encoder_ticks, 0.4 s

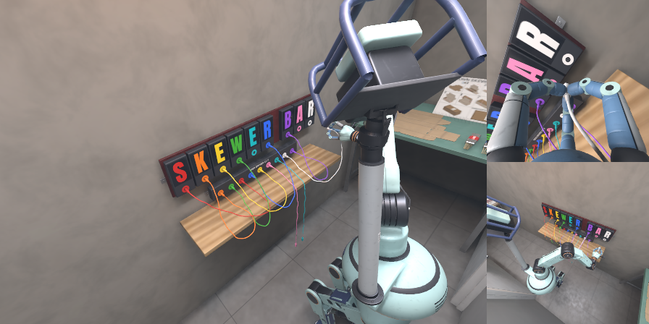R joints 59 37 104 -59 -76 -150, 474 -442 1007, 100 -4 -6, -6 -6 -100, 6, tips 0 -11 132, 9 3 133, -11 6 133. Torso joints 196. Base. Camera -203 681 1661, 68 -47 -56, -62 -78 -10
2719,2472,3227,1376,1188,337,6,0,-11,132,9,3,133,-11,6,133,196,0,0,2048

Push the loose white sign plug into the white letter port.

2651,2564,3027,1370,1249,282,16,0,9,115,-19,-11,103,16,-9,105,196,0,0,2048
